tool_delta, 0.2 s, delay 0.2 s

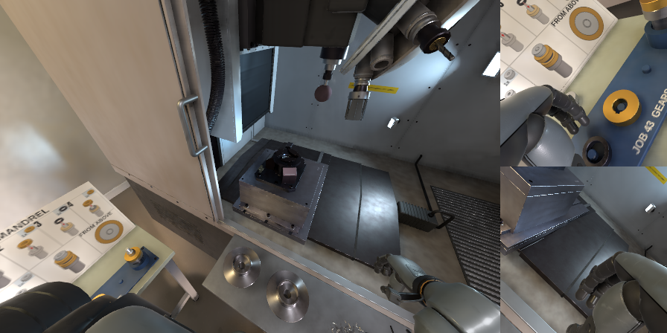R 383 556 158, 1 100 1, 34 -1 94, 30, tips 17 23 124, 26 70 125, 6 70 124, -15 71 121. L -589 750 78, 1 100 0, 59 0 -80, 57, tips 17 -10 123, 27 -83 124, 6 -83 125, -13 -40 67. Base. Head 20 40. Camera 795, 0 64 77, 100 0 0

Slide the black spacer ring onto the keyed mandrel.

R500500500t500501500i500500500m500500500r500500500 L501500521500500500471t500485500i499517500m500517500r500500500 B500500500 E499500
